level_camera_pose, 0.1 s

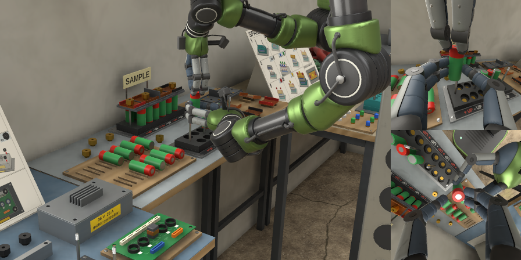R 8 424 1383, 1 100 0, 31 0 -95, 30, tips 0 -24 145, 12 23 147, -12 23 146. L 15 475 1371, -59 -1 80, 80 0 59, 21, tips 0 18 145, 12 -19 146, -12 -19 147. Base. Camera 1463, 1 37 93, 100 -2 0
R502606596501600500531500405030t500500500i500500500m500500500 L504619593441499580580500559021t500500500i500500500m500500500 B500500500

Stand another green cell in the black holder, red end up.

R502608596501600500531500405030t500501500i500499500 L504619593441499581581500559006t500489496i500509497m500510497
